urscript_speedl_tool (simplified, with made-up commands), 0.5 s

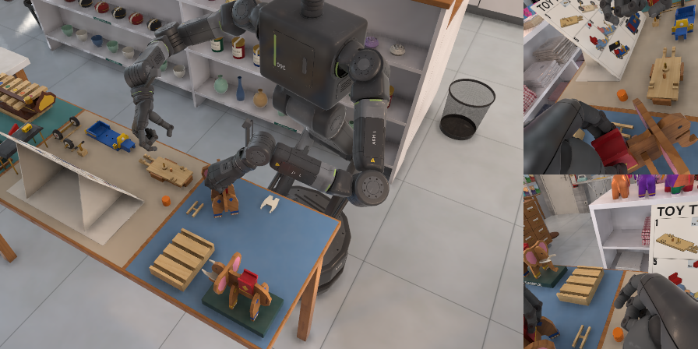R -297 959 987, 62 70 -35, -50 0 -86, 35, tips 15 13 111, 15 81 112, 6 43 74, -10 40 66, -21 39 59. L -121 1033 892, -5 97 23, 99 1 17, 21, tips 16 -28 124, 24 -64 125, 7 -64 126, -10 -43 56, -22 -42 51. Base. Camera 1149, 0 74 67, 100 0 0

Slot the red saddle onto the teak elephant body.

right: speedl(in_tool([0.001, -0.001, 0.000, 0.00, 0.00, 0.00]), a=5)
right: rq_move(162)
right: set_thumb([0.000, 0.000, 0.000])
right: set_index([0.000, 0.000, 0.000])
right: set_middle([0.000, 0.000, 0.000])
right: set_ring([0.000, 0.000, 0.000])
right: set_little([0.000, 0.000, 0.000])
left: speedl(in_tool([0.000, 0.002, 0.009, 0.00, 0.00, 0.00]), a=5)
left: rq_move(204)
left: set_thumb([-0.003, 0.040, 0.011])
left: set_index([0.002, -0.018, 0.005])
left: set_middle([0.001, -0.023, 0.008])
left: set_ring([0.000, 0.000, 0.000])
left: set_little([0.000, 0.000, 0.000])
set_base([0.000, 0.000, 0.000])
